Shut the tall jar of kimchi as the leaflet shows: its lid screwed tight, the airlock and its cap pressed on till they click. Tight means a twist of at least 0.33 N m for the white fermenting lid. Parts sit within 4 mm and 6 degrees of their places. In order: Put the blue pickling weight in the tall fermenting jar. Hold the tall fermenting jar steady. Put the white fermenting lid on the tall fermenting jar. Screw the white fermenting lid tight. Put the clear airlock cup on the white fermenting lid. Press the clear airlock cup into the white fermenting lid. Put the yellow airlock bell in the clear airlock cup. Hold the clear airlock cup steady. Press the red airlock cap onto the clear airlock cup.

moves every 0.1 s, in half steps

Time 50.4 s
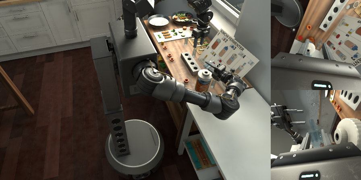C548 R603715493444500583508600506036e594691387 L592701525500600499586500552046e549612563

R498500499438500591500 L458540605
R500498500438500591500 L459540606502498501500e458520580
R499500502439500594500 L461542607502496501500e455522578
R500500500439500594500 L460540604500496500500e451524576
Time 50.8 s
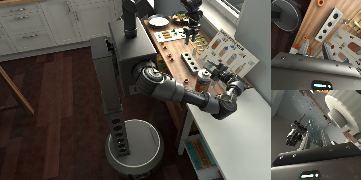C548 R603715494444500583447577465036e593694388 L584710546500600500585500553046e540616581

R500500500440500592500 L460540602500496500500e448528573
R500498500440500592500 L459540603e446530569
R499498502440500592500 L460542604500496500500
R498504499451500573500 L460540604e440548568
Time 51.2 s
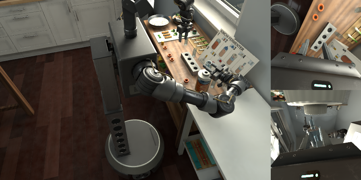C548 R603715493445500583417512445036e592697392 L576718567500600499583500555046e529623596

R498512499473500538500 L459542606502496501500e437550565
R500514500492500511500 L459540606
L462540603500496500500
L460542602
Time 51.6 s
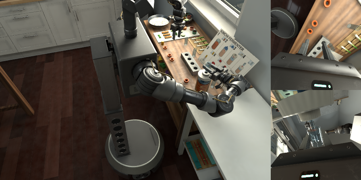C548 R603717493445500583417499445036e592698394 L567726589500600499582501557046e516632607

L460540602e441546539
L459540603503498500500
L460540604503496500500
L460542604502496501500e454544524
